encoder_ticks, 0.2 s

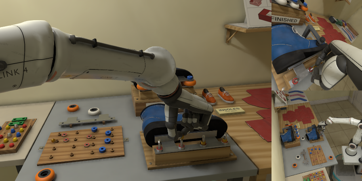R joints 28 -11 120 -26 42 13, 505 -248 106, 0 0 -100, 74 -67 0, 0, tips 24 52 155, 26 79 157, 9 64 89, -15 61 79, -31 60 72. Torso joints 318. Base. Camera -110 -239 516, 90 20 -38, 19 -98 -5
2364,1928,3408,1755,2521,2198,0,24,52,155,26,79,157,9,64,89,-15,61,79,-31,60,72,318,0,0,2048

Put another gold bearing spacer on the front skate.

2364,1930,3411,1754,2514,2202,1,26,62,151,28,70,151,9,64,88,-15,61,79,-31,60,72,318,0,0,2048
